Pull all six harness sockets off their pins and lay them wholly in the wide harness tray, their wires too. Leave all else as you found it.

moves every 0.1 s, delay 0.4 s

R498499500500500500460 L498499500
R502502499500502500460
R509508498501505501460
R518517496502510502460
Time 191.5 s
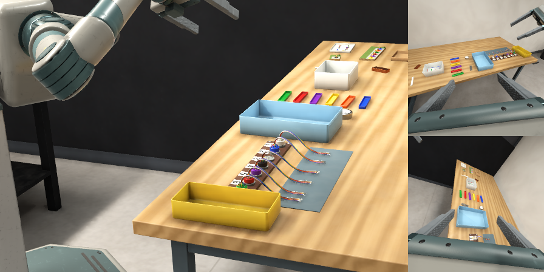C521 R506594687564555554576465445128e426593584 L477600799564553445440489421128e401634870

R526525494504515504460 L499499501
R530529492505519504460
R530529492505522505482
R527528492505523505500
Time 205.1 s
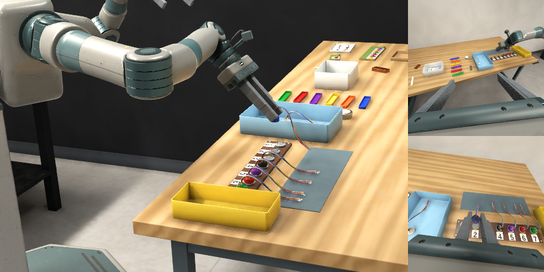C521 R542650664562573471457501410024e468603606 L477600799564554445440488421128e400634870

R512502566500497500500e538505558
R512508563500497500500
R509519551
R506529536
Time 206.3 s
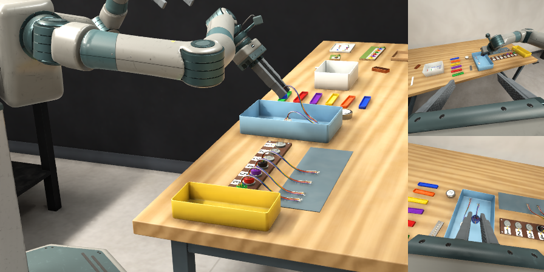C521 R552652710564573476464500407024e495609642 L477600799564554445440488421128e401634870

hold
hold
R499498500
hold
hold
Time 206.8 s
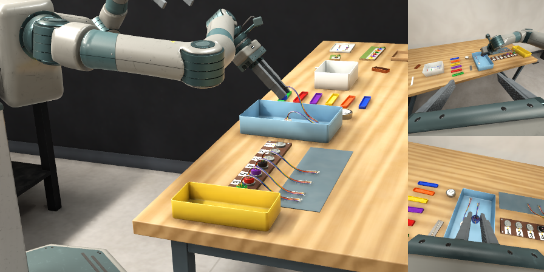C521 R552653710564573476465500406024e495609643 L477600799564554445440488421128e401634870

R499508500
R499518500
R499534500
R499543500e498517500
R498545500e498518501
R498538500e499514503
R498528500
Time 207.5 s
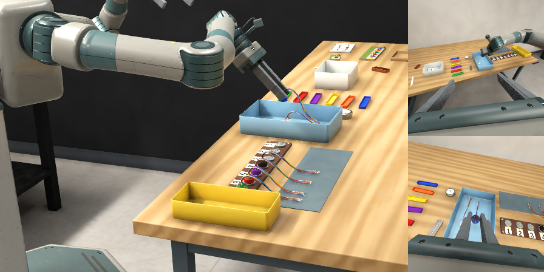C521 R553655710563573476465500407024e495610642 L477600799564554444440488421128e401634870

R499518500500500500510
R499509500500500500509
hold
hold
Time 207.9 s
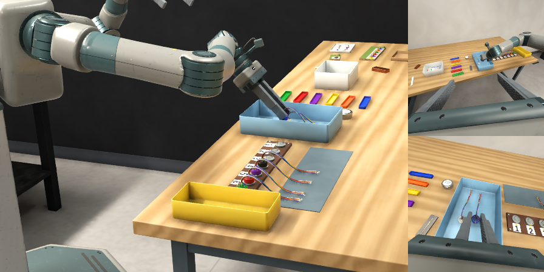C521 R553670710564573476464500407024e494616643 L477600799564554445440488421128e401634870

hold
hold
R499490500
R499479500
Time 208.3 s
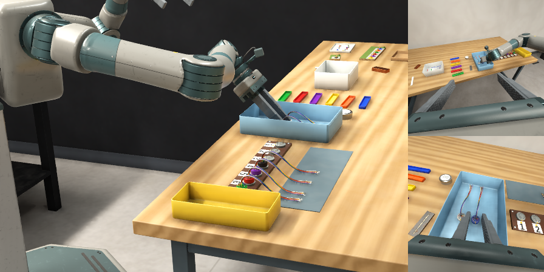C521 R553675710564573475464500407033e494618643 L477600799564554445440488421128e401634870

R499462500
R497450497500500500507
R493447485
R488453470500499500500
R483469454
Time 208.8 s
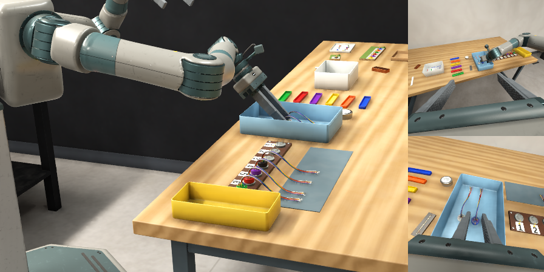C521 R553671710564573476465500406033e494617643 L477600799564554445440488421128e401634870

R480484445500498500500
R478495439
R477499438500498500500
R477499438
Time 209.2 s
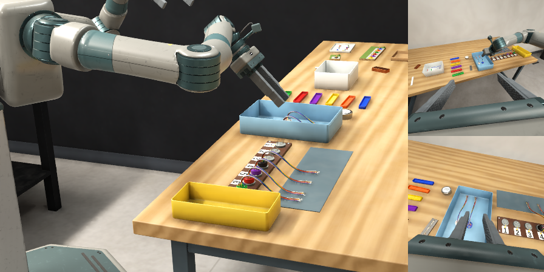C521 R550655704564573476465500406040e493610638 L477600799564554444440488421128e401634870

R477499438500498500500
R477498438
R477498438500498500500
R477499438
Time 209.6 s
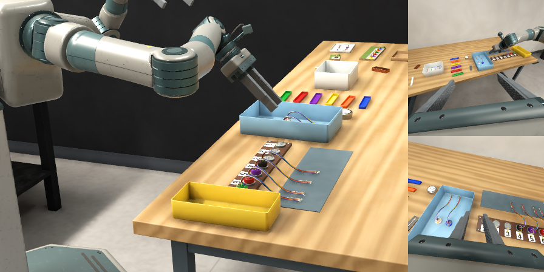C521 R543653683565573478467500405040e480606618 L477600799564554444440488421128e401634870

R478501439500498500500e434484460
R481510442e438485468
R486519448500499500500e448489476
R494531463500499500500
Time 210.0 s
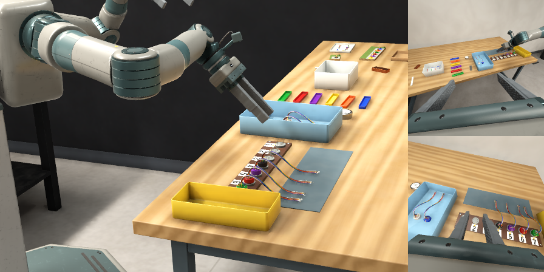C521 R536653662565573479469500405040e460601600 L477600799564554444440488421128e401634870

R502536479
R506537492
R507531496
R504522498
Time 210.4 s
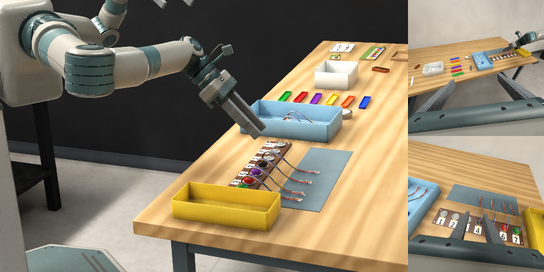C521 R530657642565573480471500404040e438595588 L476600799564554444440488421128e400634870

R502514499
hold
hold
R499499500
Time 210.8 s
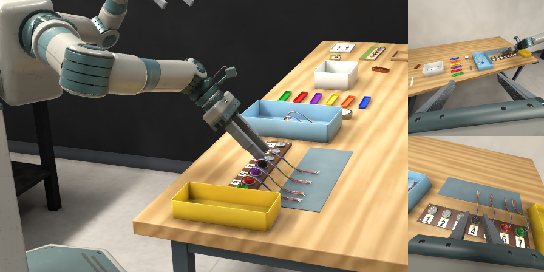C521 R532669638566573481472500404040e437595587 L477600799564554444440488421128e400634870

hold
hold
R499499500500500500460
hold
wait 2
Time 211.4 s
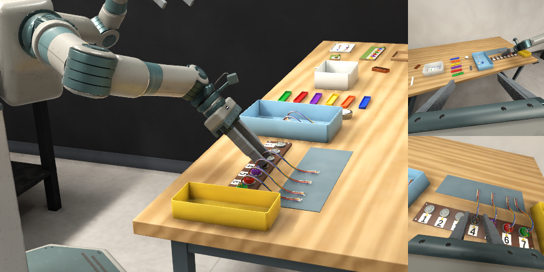C521 R532672638566573481472500404040e438595588 L477600799564554445440488421128e400634870

R499497501
R498495501
R498491501
R498486501
R498476501
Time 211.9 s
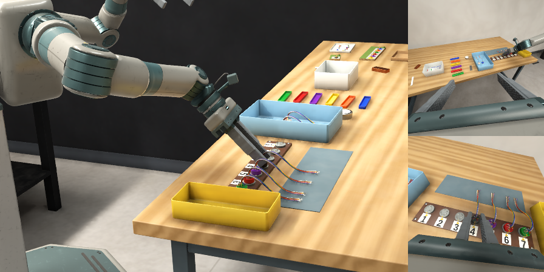C521 R532672638565573481471500404024e438595588 L477600799564554445440488421128e400634870

R498463501
R499452504
R500449508
R504449518500502500500
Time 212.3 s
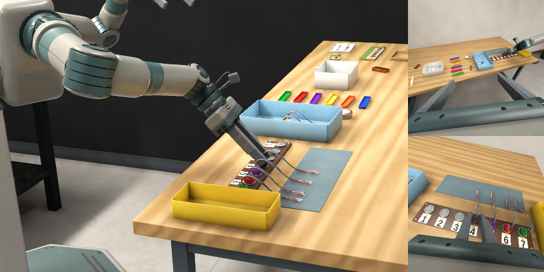C521 R532672638564574481472500404024e438595588 L477600799564554445440488421128e400634870

R507452532
R508461546499503500500
R510471556499503500500
R511480560499504500500
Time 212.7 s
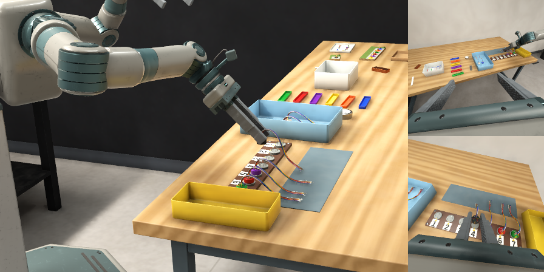C521 R532655640566573481472500404024e435594587 L476600799564554445440488421128e400634871

R512487562500504500500
R511491563500504500500
R511495563500504500500
R511497564500504500500
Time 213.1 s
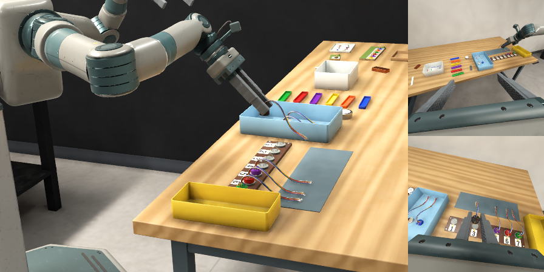C521 R536643655565573479468500405024e449597593 L477600799564554445440488420128e400634870

R511498564500504500500e554509564
R511498564500504500500e548506564
R511498564500504499500e543499566
R511501563500503499500e537490564
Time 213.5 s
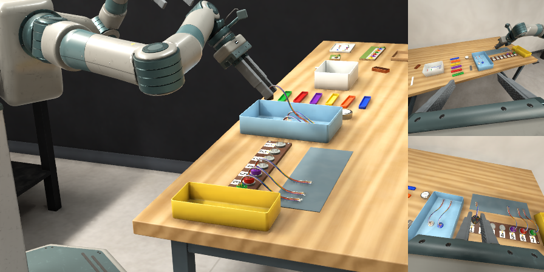C521 R540640676563574476464500407024e472602610 L477600799564554445440488420128e400634870

R511506562500503499500e531481562 Le501501500
R509515553e523479553
R507525539e515485538
R503530523e508497522
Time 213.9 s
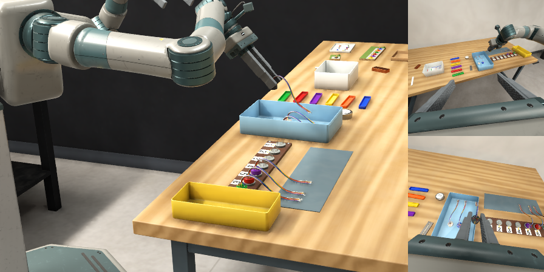C521 R545640698562574472459500409024e489604631 L477600799564554445440488420128e400634870

R501527510501500500500e504503512
R499518503e502507506
R499508501
hold
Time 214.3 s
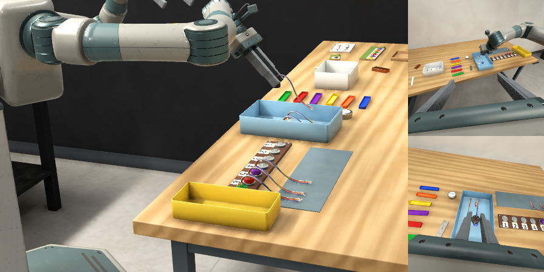C521 R549647715561573470457499410024e498598650 L477600799564554445440488421128e400633871

hold
hold
R499507500
R499518500
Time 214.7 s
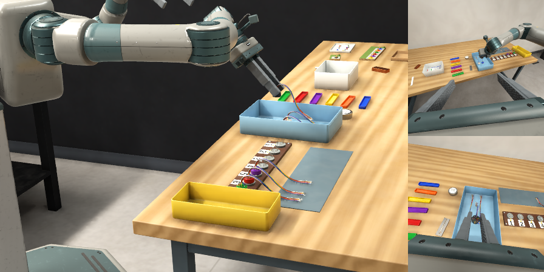C521 R549653717561574471457500410024e499599652 L477600799564554445440488421128e400634871

R499533501
R499543501
R498544501
R498539500
R498528500e501510505
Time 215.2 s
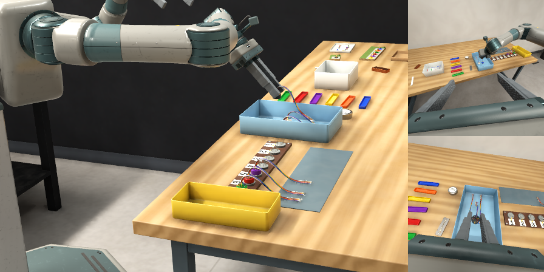C521 R549655717561574471457500410024e499600652 L476600799564554445440488421128e400634871

R499518500500500500510e501505504
R499508500500500500509e501502504
Re500503501
hold
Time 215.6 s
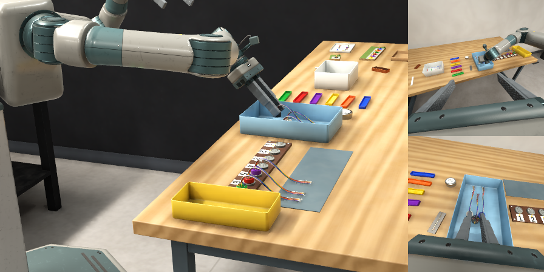C521 R549670717561573471457500410024e500608653 L477600799564554445440488421128e400634871

R499499500
hold
hold
hold
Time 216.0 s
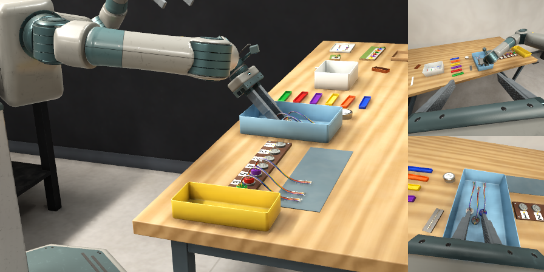C521 R549675717561574470457500410033e500609654 L477600799564554444440488421128e400634871

hold
R499499501
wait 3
R498489500
R498478500
R498459499
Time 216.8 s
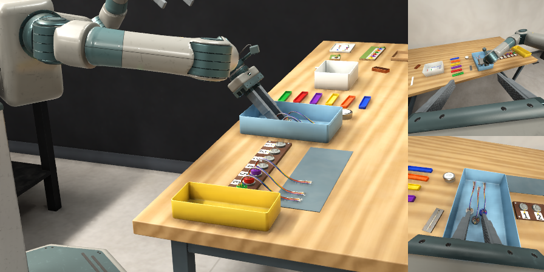C521 R549675717561574471457500410033e500609654 L477600799564554445440488421128e400634871

R498447495500500500507
R494447481
R489455464500499500500e487479463
R484473447e477486449
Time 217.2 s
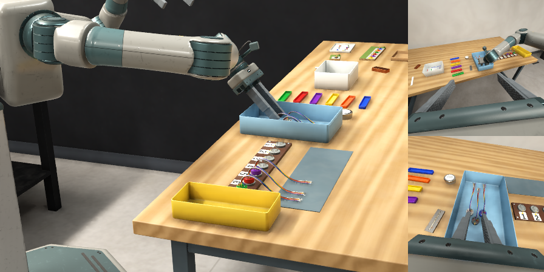C521 R549671717561574471457500410033e500608654 L477600799564554444440488421128e400634871

R481486438
R480496434499499500500
R481498434499498500500
R480499434
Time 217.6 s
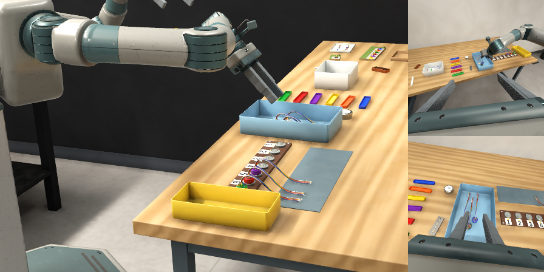C521 R547655710561574471457500410040e497601647 L477600799564554444440488421128e400634871

R480499434500499500500
R480499434500499499500
R480499434500498499500
R479499434
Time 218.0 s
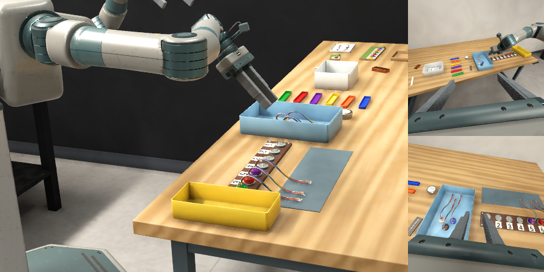C521 R540653688562573472459500409040e486600626 L477600799564554444440488421128e400634871

R479498433
R480499433499499500500e429502458
R481500434e427504463 Le501501500
R483507436500498500500e428505471
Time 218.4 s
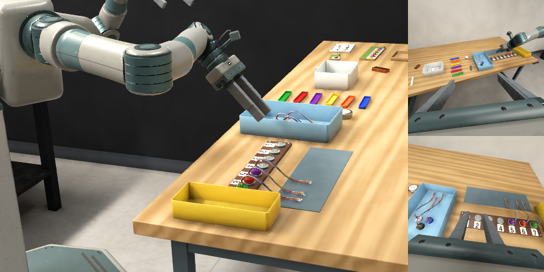C521 R534653665563573474461501408040e467601605 L477600799564554444440488421128e400634871

R486515441
R493528456
R501537473
R506538488
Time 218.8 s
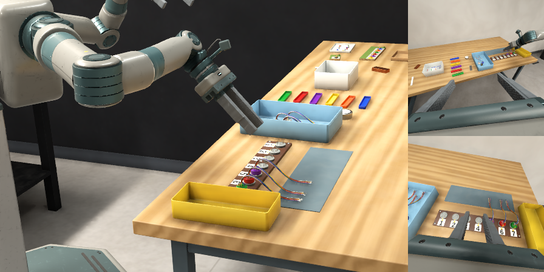C521 R527653642563573474462500407040e442601589 L477600799564554444440488421128e400634871

R507534494
R504524498
R502516499
hold
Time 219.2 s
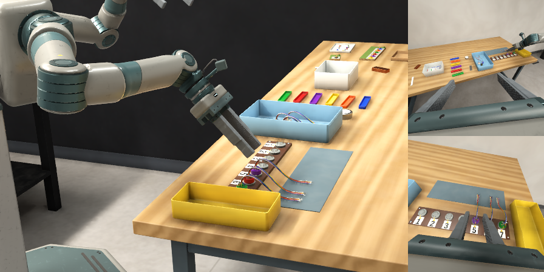C521 R525663628564573475463500407040e425601583 L476600799564554445440489421128e400634871

R500503500
hold
R499499500
hold
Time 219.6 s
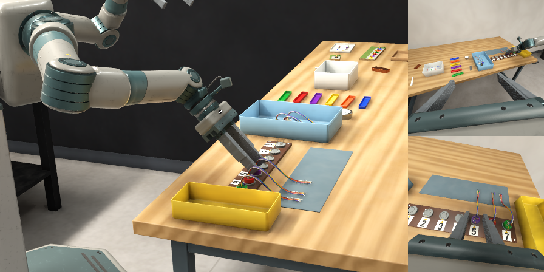C521 R527672627564573475463500407040e427601584 L477600799564554444440488421128e400634871

R498498500500500500460
R499498500
hold
hold
hold
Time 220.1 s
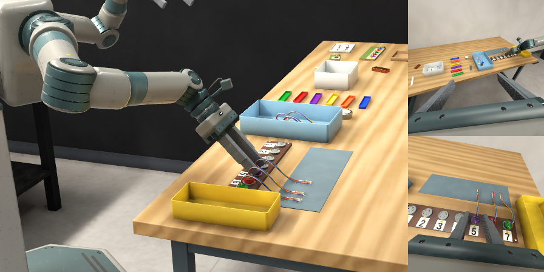C521 R527673627564573475463500407040e427601584 L477600799564554445440488421128e400634871

R499496501
R498493501
R498488501
R498481501e496503499
R498469501
R499458502
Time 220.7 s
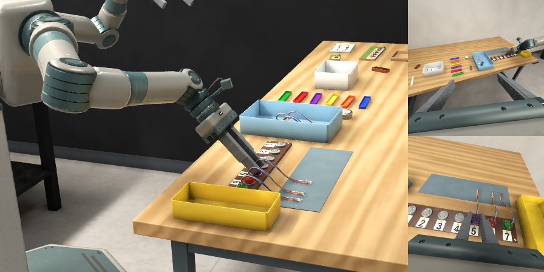C521 R527672626563573475463500407024e427601584 L477600799564554445440488421128e400634871

R499453505
R502448511
R505449525
R507455540499501500500
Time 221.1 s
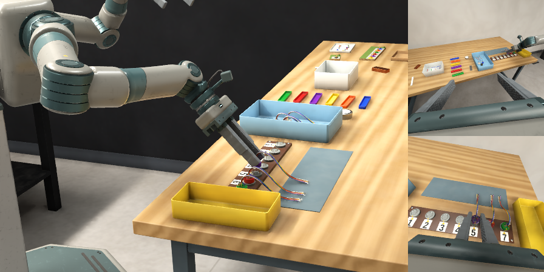C521 R527666627563573475463500407024e426602584 L476600799564554444440488421128e400634871

R509466552499502500500
R510475559
R511484561500502500500
R511489563500502500500
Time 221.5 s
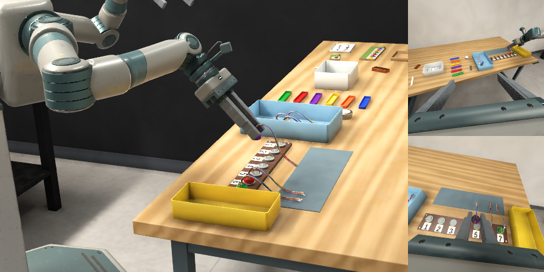C521 R528649632563573476464501407024e427601584 L477600799564554445440488421128e400634871

R511493564500502500500
R511496564500502500500
R511498564500502500500e560495553
R511499564500502500500e556493556
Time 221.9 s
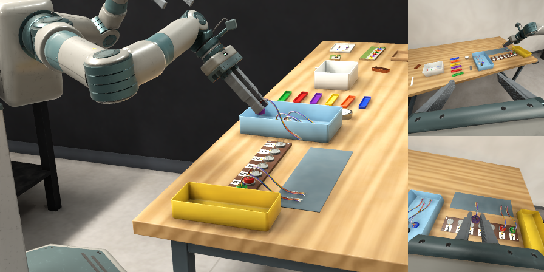C521 R533641651563573474461500408024e448600592 L477600799564554445440488420128e400634871

R511498564
R511499564500502500500
R511503563
R510509560
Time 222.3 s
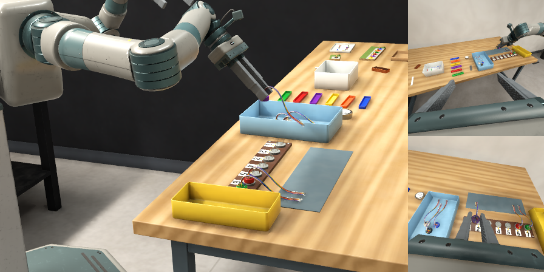C521 R537640673562573472459500409024e470599608 L477600799564554445440488420128e400634871

R507521547
R504529532501500499500
R502529517
R500523507
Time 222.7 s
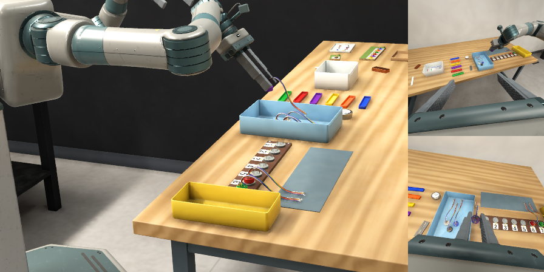C521 R542641695561574471457499410024e487597628 L477600799564554445440488420128e400634871

R499513503
R498505501500500500500
hold
hold
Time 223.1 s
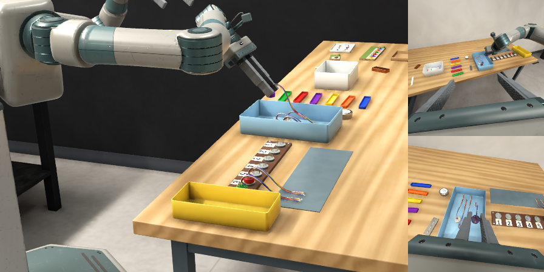C521 R544650706561573471457500410024e495600640 L477600799564554445440488421128e400634871

R499498500
hold
hold
R499507500
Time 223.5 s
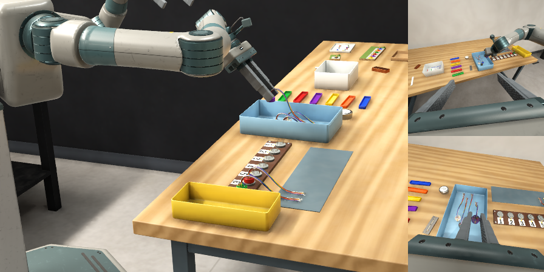C521 R543653706561574471457500410024e495602641 L477600799564554445440488421128e400634871

R499518500
R499534500e501513504
R500544500e501516505
R499545500
R499539500
R499528500
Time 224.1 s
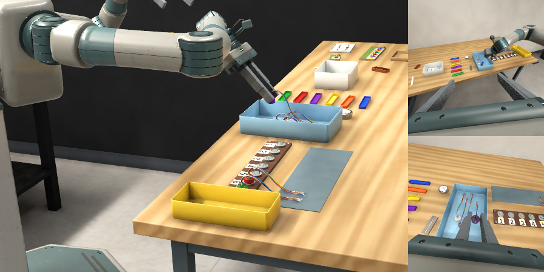C521 R544655706561574471457500410024e495603641 L477600799564554445440488421128e400634871

R499519500500500500510
R499509500500500500509
hold
hold
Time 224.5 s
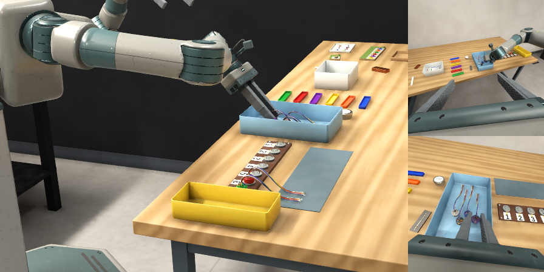C521 R544670706561573470457500410024e495609642 L477600799564554445440488421128e400634871

hold
hold
R499489501
R499478501
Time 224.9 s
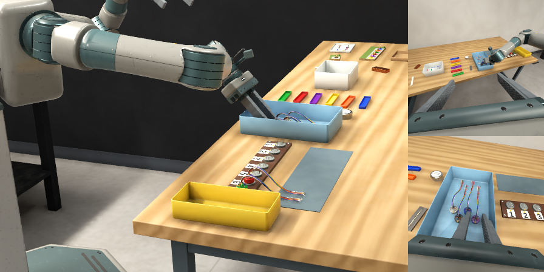C521 R544675706561574470456500410033e495611642 L477600799564554445440488421128e400634871

R498459500
R497447496500500500507e499478494
R493445481e492475480
R489455464
R484472448
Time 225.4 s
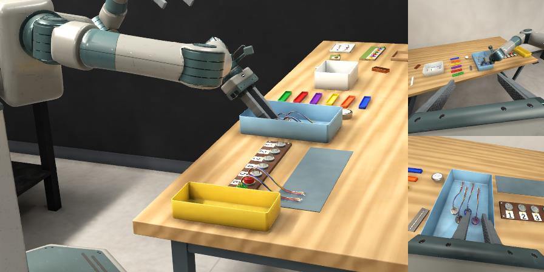C521 R544671706561574471457500410033e495610642 L477600799564554445440488421128e400634871

R482486439
R481496434
R480499434
R480499434499501500500
